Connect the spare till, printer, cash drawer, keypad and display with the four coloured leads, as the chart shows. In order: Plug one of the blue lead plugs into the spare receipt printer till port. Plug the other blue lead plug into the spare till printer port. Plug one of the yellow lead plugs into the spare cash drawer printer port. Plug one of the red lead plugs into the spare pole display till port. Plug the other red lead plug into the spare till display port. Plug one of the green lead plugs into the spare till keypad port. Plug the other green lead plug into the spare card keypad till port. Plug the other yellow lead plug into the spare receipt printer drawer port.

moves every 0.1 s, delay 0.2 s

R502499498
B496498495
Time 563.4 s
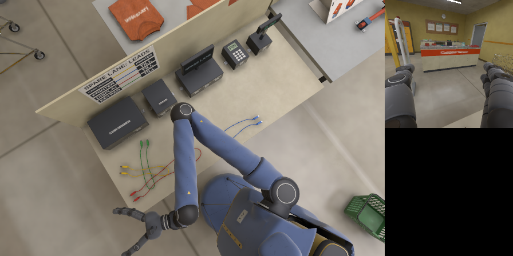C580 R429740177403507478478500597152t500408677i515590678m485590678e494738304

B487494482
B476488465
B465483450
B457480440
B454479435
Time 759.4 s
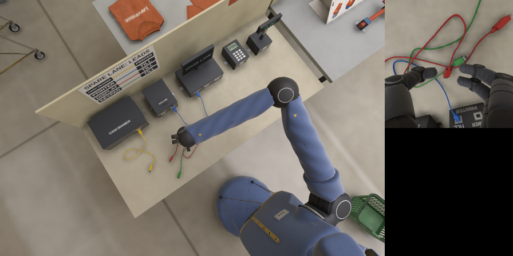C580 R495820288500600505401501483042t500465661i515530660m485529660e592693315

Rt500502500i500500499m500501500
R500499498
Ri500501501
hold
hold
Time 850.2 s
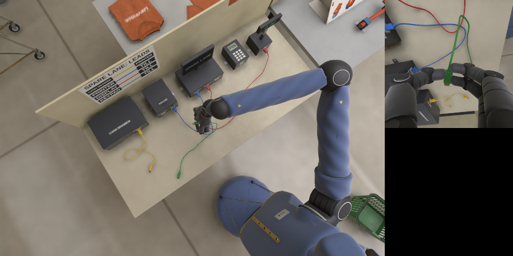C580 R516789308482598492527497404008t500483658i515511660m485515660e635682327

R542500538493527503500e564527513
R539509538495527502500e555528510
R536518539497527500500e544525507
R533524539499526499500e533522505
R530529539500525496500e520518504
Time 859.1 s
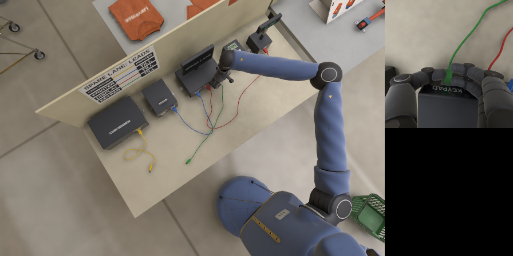C580 R549825381499600498423498436008t500483659i515511661m485515660e646709339

hold
R499499499
hold
hold
R500500498
R500500497
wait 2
R500498498500500500500
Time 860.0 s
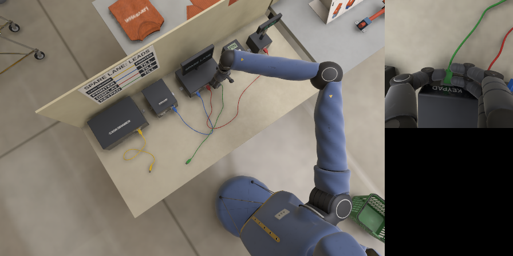C580 R549825381499600498423498436008t500483659i515511661m485515660e647709339

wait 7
Ri500487492
Rt500511493i500493494m500490494
Rt500499499i500505498m500502498
Rt500491500i500512499m500510499
R500498499t500489501i500514501m500511500
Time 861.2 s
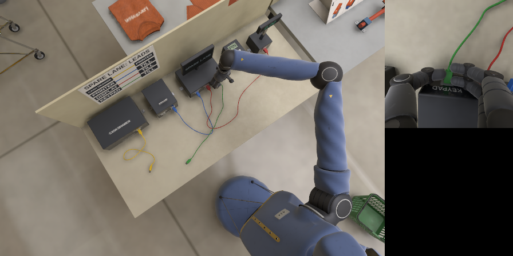C580 R549825381499600498423497436008t500483659i515511660m485515660e647709339

Rt500490501m500510501
Rt500496500m500504500
Rm500501500
Rt500501500
hold
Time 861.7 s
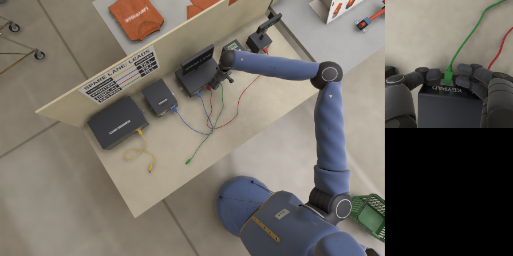C580 R549825381499600498423497436031t500472659i515525660m485526660e647709339

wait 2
R502487497
R502475493500499500500
R498470481500495500500
R492473467500491500500
R484482454501485500500e495487495
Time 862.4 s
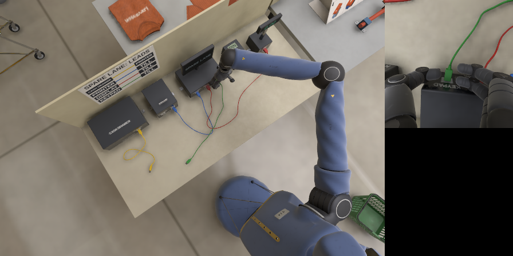C580 R550820380498600498423497436031t500473659i515526660m485526660e649707338

R480492444501480500500e490489495
R478498439501477500500e487492496
R478498439500475501500e485493496
R479498439500472501500e484494496
R478499438500470502500e481494495
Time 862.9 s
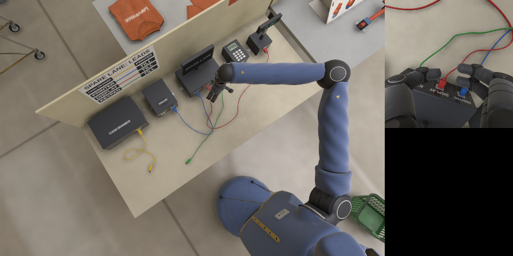C580 R541813355498600500446499416031t500473659i515526660m485526660e646699336

R478499439500470502500e479493494
R480499442500470502500e478494493
R480498443500470502500e477494493
R479498442500470502500e475494492
R479498441499470502500e472495491
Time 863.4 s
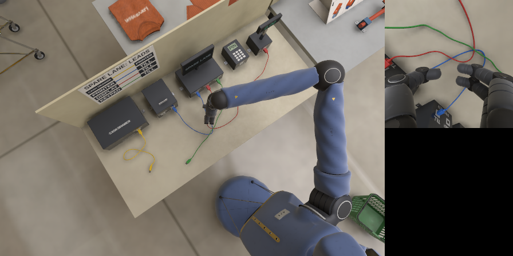C580 R529813323496600500498500400031t500473659i515526660m485526660e636693332

R479499441499470502500e471496490
R478498440499471502500e468496488
R478498439499473502500e466496486
R479499439499475502500e465497485
R479502441499477502500e464501485
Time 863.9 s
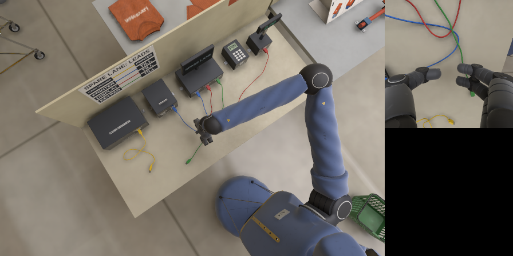C580 R516812288494600497556501417031t500473659i515526660m485526660e615688324

R481509449499481501500e466506487
R485515460499486501500e470510490
R491518476499492501500e480513496
R497517490499496501500e491513502
R500510497
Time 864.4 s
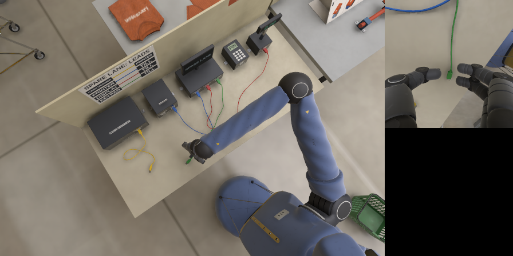C580 R506816263494600494581502441031t500473659i515526660m485526660e600688317

hold
hold
hold
R500500498500500499500
R498501497501500499500
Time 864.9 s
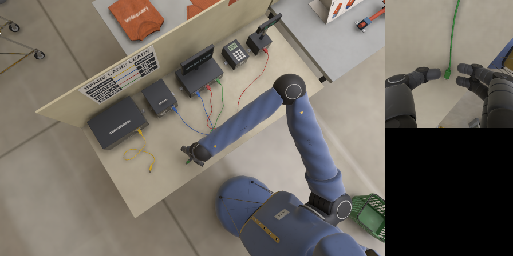C580 R505821261493599493583502444031t500473659i515526660m485526660e597691317

R497503496502500499500
R497503495502501498500
R498503495502501498500
R498502495502500498500
R498503495502500498500
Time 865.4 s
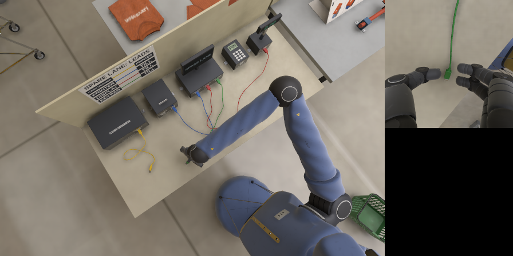C580 R504823259496600495583501444031t500473659i515526660m485526660e593691315

R497503495502500498500
R497503495502500498500
R497503496502500498500
R498503495503500498500
R498503495503501498500
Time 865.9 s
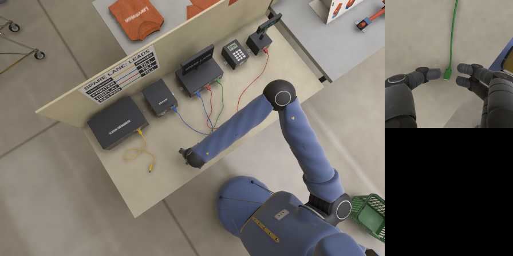C580 R503825258499600498583499444031t500473659i515526660m485526660e587691312

R497503496503501498500
R498503496502500498500
R498503496502500498500
R498503497503500498500
R498502497503500498500
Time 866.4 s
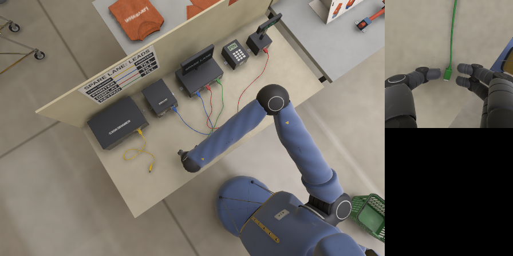C580 R502827256503600502582499443031t500473659i515526660m485526660e581692307

R499502497503500498500
R499502497503501498500
R499503497502501498500
R499503498502500498500
R500502499503500498500
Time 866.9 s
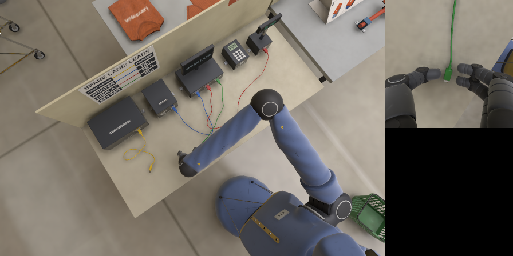C580 R501829255507600507582498442031t500473659i515526660m485526660e575692302

R500502498
R500503498501500499500
R500504499
R500504499
R500503499
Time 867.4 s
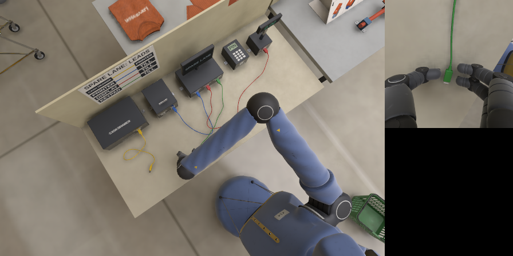C580 R501831255510599510581497442031t500473659i515526660m485526660e572692299

R500503499
R500503498
R500503498
hold
hold
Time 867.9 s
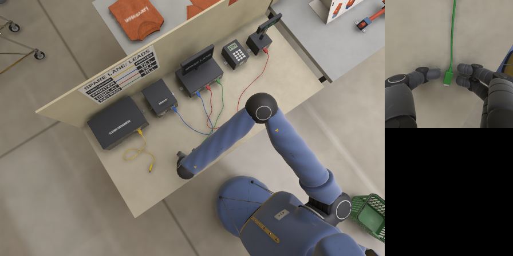C580 R501834255510599510582497442031t500473659i515526660m485526660e571694300

hold
R500497499e501498499
R500496499500500501500e502496499
R500496499e502499501
hold
hold
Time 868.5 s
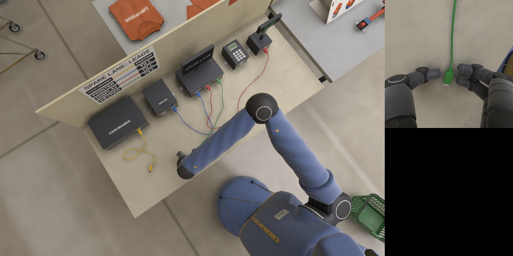C580 R501834255509599510582498442031t500473659i515526660m485526660e571693299

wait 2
R500499498
R499498497
hold
R499499498
hold
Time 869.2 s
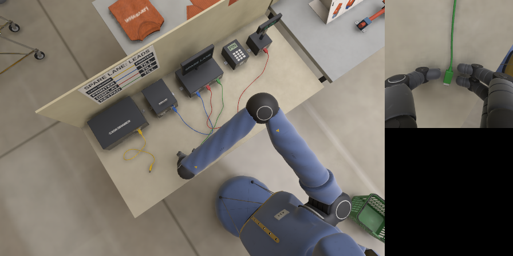C580 R501833255509599510582498442031t500473659i515526660m485526660e571693299

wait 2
Rt500505500i500495500m500495500
hold
Ri500494500m500495500
Rt500503500i500494500m500495500
Ri500495500m500495500
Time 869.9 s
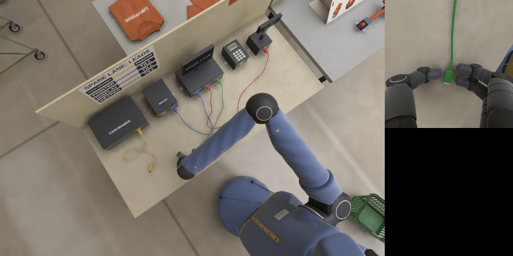C580 R500833255509599510582498442024t500476659i515523660m485523660e571693299

Rt500503500i500494500m500495501
Rt500503500i500494500m500495501
Rt500504500i500494500m500495500
Rt500504500i500494500m500494500
Rt500500499i500499499m500499499
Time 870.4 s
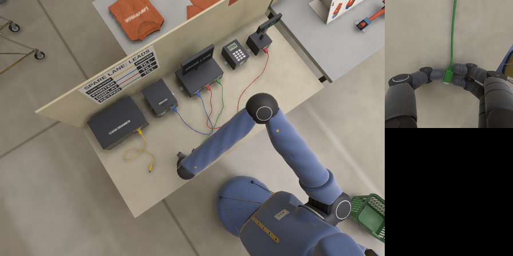C580 R500833255509599510582498442013t500480659i515515661m485516661e571693299

Rt500506496i500495496m500495497
Rt500512492i500490493m500490493
Rt500516490i500487492m500486492
Rm500487493
Rt500517491i500486493m500486493
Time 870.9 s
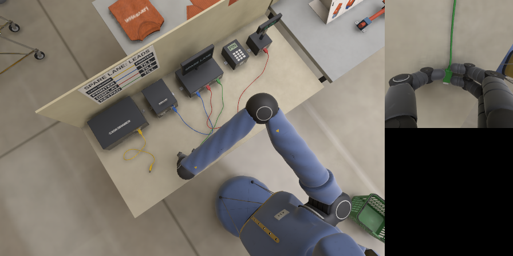C580 R500833255509599510582498442009t500482658i515512660m485514660e571693299

hold
Rt500517490
Ri500486492m500485492
hold
hold
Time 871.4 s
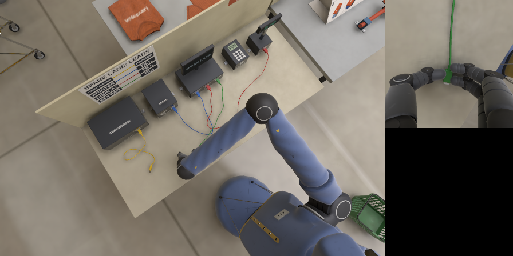C580 R500833255509599510582498442008t500482659i515511661m485514661e571693299

R504491502
R509483507
R513475511
R517472514499502502500
R522469518497507506500
R527468522496511509500e561485535
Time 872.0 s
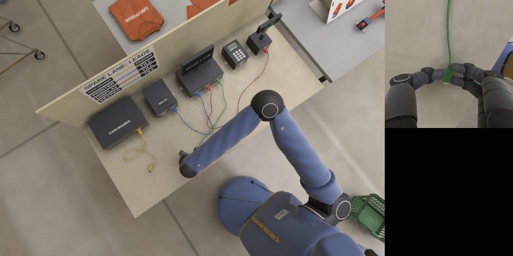C580 R504827258509599510582498442008t500482659i515511661m485514661e576689301

R529471523495513511500e567483532
R528474521495514512500e570491532
R529475521494515511500e573502533
R531476523493516510500e576507531
R532476524493517509500
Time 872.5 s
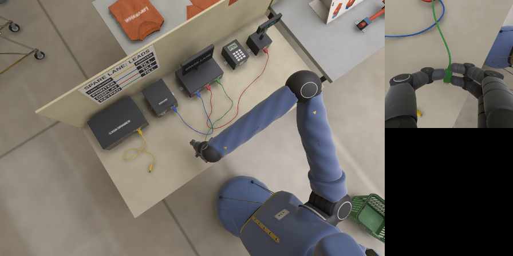C580 R519810270490599502566508425008t500482659i515511661m485514661e617681321

R536476526493517507500
R539477528492518505500e579513517
R541477531492518503500e580513512
R543477534492518501500e578516508
R545479536492518500500e577519504
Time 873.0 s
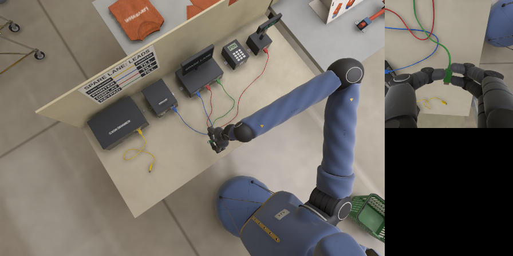C580 R536799283476597495540505408008t500482659i515511661m485514661e652685330

R546482538492518500500e575522500
R545486539492518500500e568524496
R544489541493519501500e567529494
R543492542495519502500e565531491
R543495544496519502500e560533489
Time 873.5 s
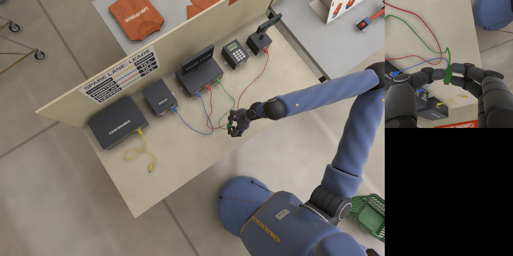C580 R561789303470595490506491401008t500482659i515511661m485514661e693695331

R541498545497520502500e555535488
R539502547498520502500e548534487
R536506549499520501500e540532488
R532509551500519500500e529526490
R527512552500518498500e517517494
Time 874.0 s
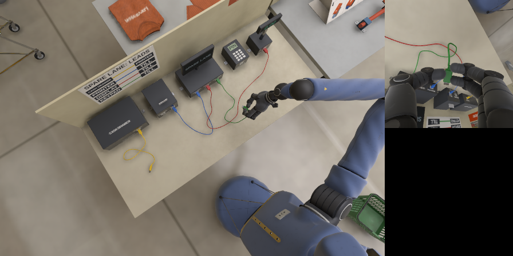C580 R584788328461592494471482406008t500482659i515511661m485514661e725713324

R522515553500517496500
R518520554501515493500
R513523555501513491500
R507525555501512490500e469486514
R502527554501510488500e456480518
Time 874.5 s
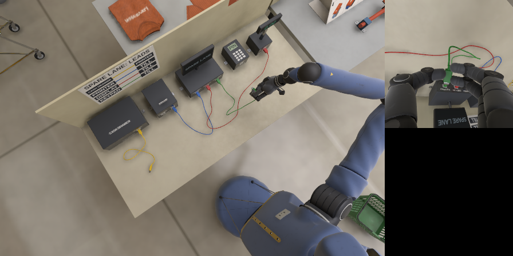C580 R599796357464593504442481420008t500482659i515511661m485514661e732721322

R497528553500508487500e445480521
R491531552500506487500e437484522
R488530548500504488500e433489521
R487525540500503490500e438494517
R488519530500502493500e448498513
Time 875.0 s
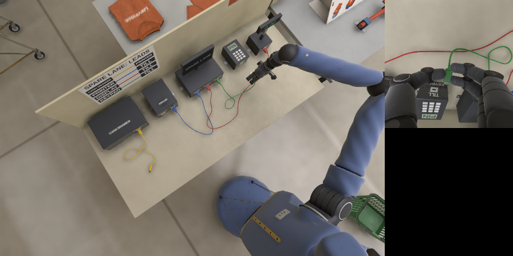C580 R600812386485599505427493432008t500482659i515511661m485514661e708712331

R490512519501501495500
R493506512501500497500
R496503506501499498500
R497501503
Rt500516490i500486491
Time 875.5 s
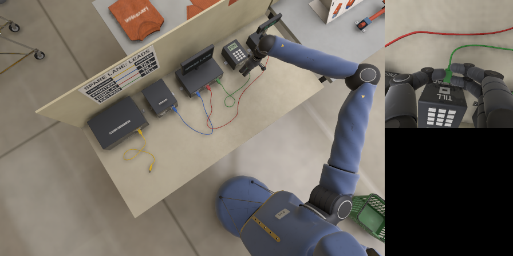C580 R596822401497600503425500434008t500482659i515511661m485514661e686710337

hold
R500498499
hold
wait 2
R499499500
R497500501500501500500
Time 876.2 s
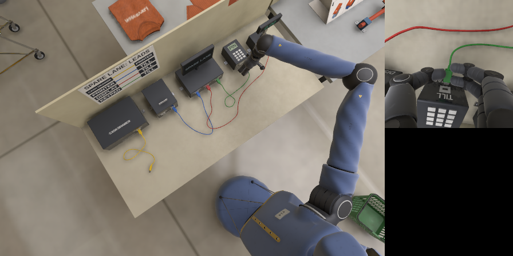C580 R595823403498600504425501434008t500482659i515511661m485514661e684711338

R497501502
R497501503
R497500503
R497499502
R497499502
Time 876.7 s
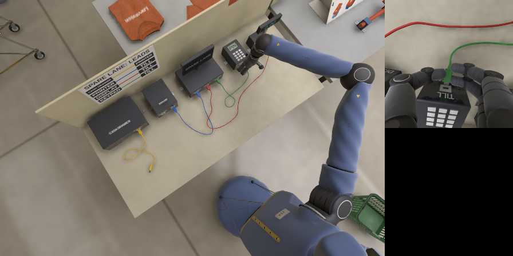C580 R594824405498600504425501434008t500482659i515511661m485514661e682711338

R498499502
R498498502
R498498501
R498498501
R498498501
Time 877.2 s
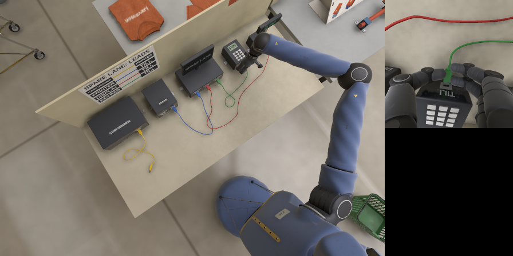C580 R592825406498600504425501434008t500482659i515511661m485514661e679711339

R498498501
R498498502
hold
hold
hold
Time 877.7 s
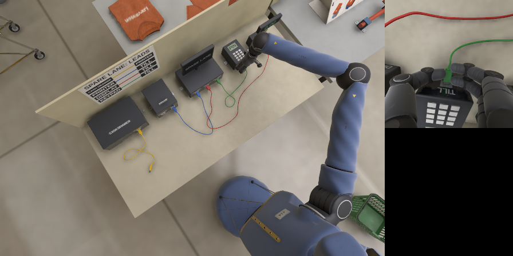C580 R592825407498600504425501434008t500482659i515511661m485514661e678712339

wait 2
R498498500
R497498502
R497498503
R496498503
R496498504
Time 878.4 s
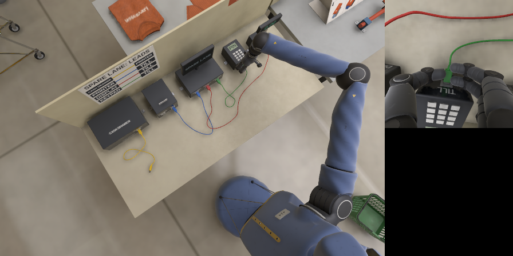C580 R591825408498600504425501434008t500482659i515511661m485514661e677712339

R495498505
R495498505
R496498504
R500498499
R500499498
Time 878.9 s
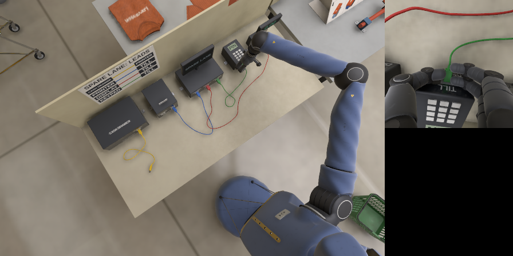C580 R591825409498600504424501434008t500482659i515511660m485514661e675712339

hold
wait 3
R500499498
R500499497
R500499497500500499500
hold
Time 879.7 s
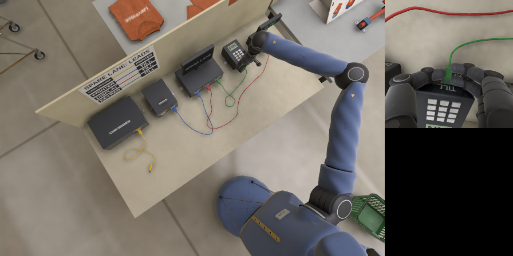C580 R590824409498600504424501435008t500482659i515511661m485514661e676712339

hold
R500498498500500500500
hold
hold
hold
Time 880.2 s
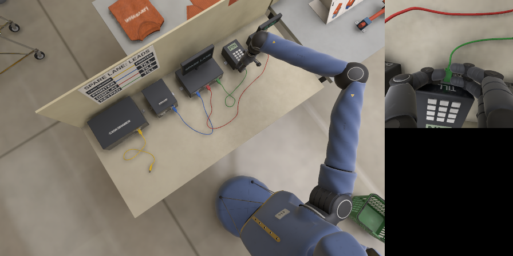C580 R590824409498600504424501435008t500482659i515511660m485514661e676712339

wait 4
Rt500512493i500490495m500489495
Rt500504498i500497498m500497498
Rt500499500i500501500m500501500
R500498499t500497500i500502500m500502500
Rt500496500i500504500m500503500
Rt500495500i500506500m500505500
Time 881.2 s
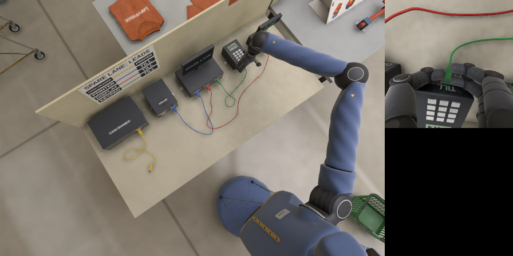C580 R590824409498600504424501435010t500481659i515512661m485515661e676712339

Rt500491500i500514499m500512499
Rt500494499m500509499
Ri500508500
hold
hold
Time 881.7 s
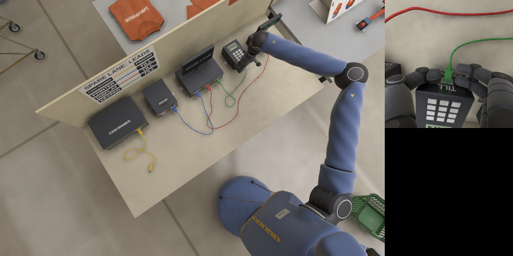C580 R590824409498600504424501435030t500472659i515525660m485525660e676712339

Rt500500501
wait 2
R501487496
R501475493
R494469485500497500500
R483472475500494500500
R470482465500491500500e488489498
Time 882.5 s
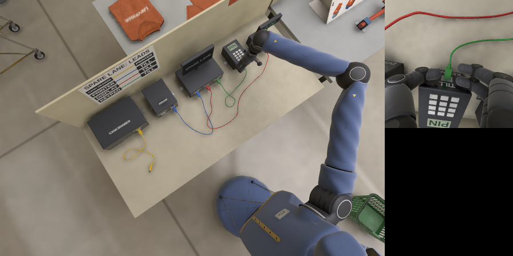C580 R591820408498600504424501435032t500472659i515526660m485526660e677710339

R462492458500488500500e481490499
R458497454500486500500
R458498454500485500500
R459499454499484500500
R458499453499482501500e472496500
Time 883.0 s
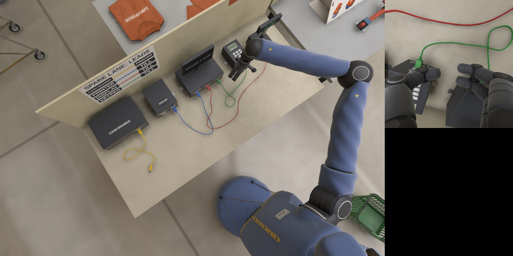C580 R574812389497600505438502422032t500472659i515526660m485526660e672703337

R458498453500481501500e472493498
R458497453500481501500e470494498
R458498453499480501500e469496498
R458499454499479501500e467497497
R458499455500478501500e466498496
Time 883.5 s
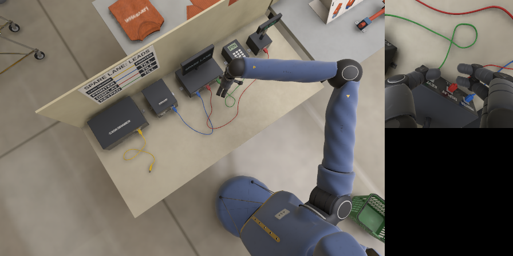C580 R551812365496600504467502406032t500472659i515526660m485526660e657699336

R458498454500478501500e465496494
R458498454499478501500e464496493
R458498454499478501500e462495491
R458498454499477501500
R458498453500477501500
